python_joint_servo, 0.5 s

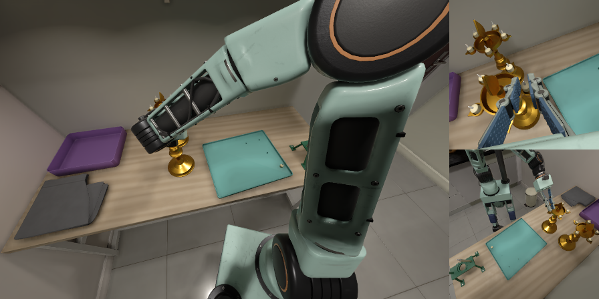R joints -12 25 63 122 -94 55 -63, 391 422 1088, 73 25 -64, 32 -95 0, 17. Torso joints 374. Base. Camera -6 151 1503, 61 13 -78, 21 -98 0
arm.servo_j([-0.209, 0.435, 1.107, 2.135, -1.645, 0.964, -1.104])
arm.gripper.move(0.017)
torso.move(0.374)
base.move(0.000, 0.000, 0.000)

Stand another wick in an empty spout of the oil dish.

arm.servo_j([-0.228, 0.454, 1.087, 2.144, -1.683, 0.976, -1.069])
arm.gripper.move(0.014)
